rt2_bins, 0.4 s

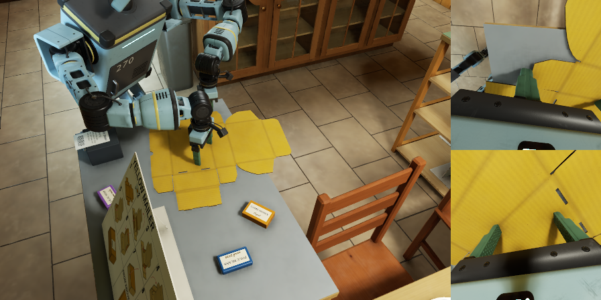R 593 -166 15, 0 0 -100, 28 -96 0, 100. L 470 35 13, 1 0 -100, 73 -69 1, 0. Base. Camera 1179 -841 946, -41 56 -72, 81 58 -1

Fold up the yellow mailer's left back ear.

0 128 128 128 128 128 128 23 132 124 145 95 94 131 254 128 128 128
